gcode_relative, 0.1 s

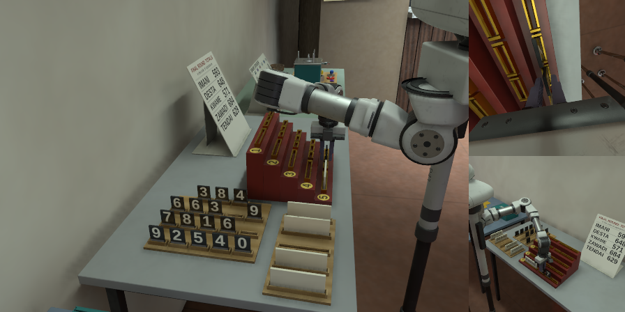R 346 -465 65, 0 0 -100, -98 22 0, 17. Base. Camera 627 780 664, 3 -90 -43, -100 -1 -4

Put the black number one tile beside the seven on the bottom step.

G91 G1 X0.0 Y0.0 Z5.5
